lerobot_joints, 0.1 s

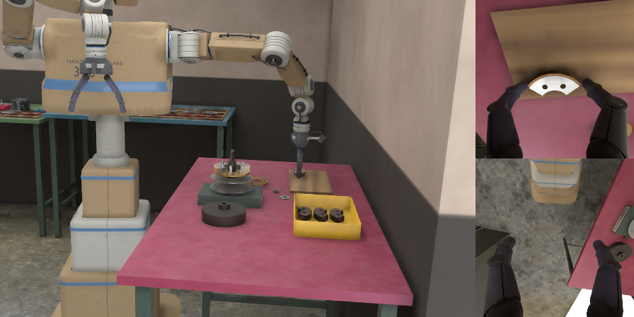R joints 127 -9 -98 98 -70 33 111, 284 7 280, 0 0 -100, 0 100 0, 126, tips 0 -74 146, 0 74 147. L joints 102 64 122 85 49 8 -73, 30 678 26, 0 0 -100, 98 -21 0, 91, tips 0 54 146, 0 -53 147. Torso joints 540. Base. Camera 1871 270 513, -97 10 -23, 9 100 3
{"right_j1.pos": 126.8, "right_j2.pos": -9.3, "right_j3.pos": -98.1, "right_j4.pos": 97.9, "right_j5.pos": -69.9, "right_j6.pos": 33.1, "right_j7.pos": 110.6, "right_grip.pos": 100, "right_thumb_x.pos": 0.0, "right_thumb_y.pos": -74.4, "right_thumb_z.pos": 146.1, "right_index_x.pos": 0.0, "right_index_y.pos": 73.6, "right_index_z.pos": 146.7, "left_j1.pos": 101.9, "left_j2.pos": 64.1, "left_j3.pos": 121.8, "left_j4.pos": 84.8, "left_j5.pos": 48.6, "left_j6.pos": 8.2, "left_j7.pos": -72.5, "left_grip.pos": 72, "left_thumb_x.pos": 0.0, "left_thumb_y.pos": 54.0, "left_thumb_z.pos": 146.3, "left_index_x.pos": 0.0, "left_index_y.pos": -53.1, "left_index_z.pos": 147.0, "t1.pos": 540.0, "forward.pos": 0.0, "left.pos": 0.0, "turn_left.pos": 0.0}

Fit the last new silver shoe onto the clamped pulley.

{"right_j1.pos": 126.8, "right_j2.pos": -9.3, "right_j3.pos": -98.1, "right_j4.pos": 97.9, "right_j5.pos": -69.9, "right_j6.pos": 33.1, "right_j7.pos": 110.6, "right_grip.pos": 100, "right_thumb_x.pos": 0.0, "right_thumb_y.pos": -74.4, "right_thumb_z.pos": 146.1, "right_index_x.pos": 0.0, "right_index_y.pos": 73.6, "right_index_z.pos": 146.8, "left_j1.pos": 101.8, "left_j2.pos": 64.4, "left_j3.pos": 121.8, "left_j4.pos": 84.4, "left_j5.pos": 48.7, "left_j6.pos": 8.4, "left_j7.pos": -72.7, "left_grip.pos": 72, "left_thumb_x.pos": 0.0, "left_thumb_y.pos": 54.1, "left_thumb_z.pos": 146.3, "left_index_x.pos": 0.0, "left_index_y.pos": -53.4, "left_index_z.pos": 147.0, "t1.pos": 540.0, "forward.pos": -0.2, "left.pos": 0.2, "turn_left.pos": 0.0}
